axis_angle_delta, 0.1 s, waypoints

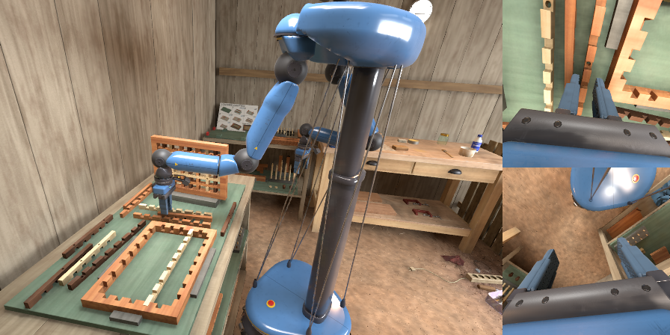R 185 -200 942, 0 0 -100, 0 100 0, 94. L 417 521 901, 0 0 -100, -50 87 0, 24. Base. Camera -377 1008 1472, 56 -74 -38, -78 -62 6

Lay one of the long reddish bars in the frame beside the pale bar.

right position: 0.0 0.0 0.0; rotation: 0.41 -0.91 -0.02 0.5
left position: 0.0 0.1 -1.1; rotation: -0.28 0.58 0.77 0.6
base: 0.0 -0.1 0.0
